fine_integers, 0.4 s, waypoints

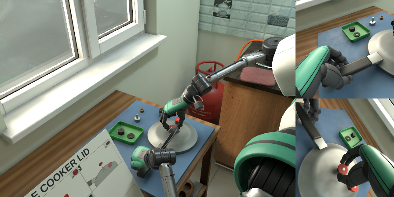R 508 -44 74, 0 -1 -100, 80 60 0, 26, tips 16 26 124, 24 67 125, 7 67 126, -10 43 56, -22 41 51. L 477 145 45, 9 -40 -91, -99 -12 -4, 26, tips 16 -25 124, 21 -66 126, 4 -65 125, -12 -65 122, -28 -63 109. Base. Camera -2 690 819, 54 -62 -56, -76 -64 -3
50784,-4448,7389,14097,28054,-97,2566,1582,2635,12435,2363,6667,12502,668,6735,12571,-988,4289,5634,-2218,4149,5118,47659,14480,4488,21285,-18951,4973,2615,1580,-2456,12449,2098,-6594,12555,419,-6548,12520,-1226,-6471,12176,-2769,-6304,10888,0,0,0

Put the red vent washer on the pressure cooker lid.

50798,-4450,6824,14100,28053,-105,1076,1570,3429,12254,2306,6312,12414,658,6275,12438,-996,4304,5621,-2159,4154,5169,47711,14511,4467,21360,-18878,4985,1106,1880,-5656,11249,2035,-4917,11964,419,-5848,12219,-1247,-6050,12003,-2763,-5995,10825,-3,-4,0
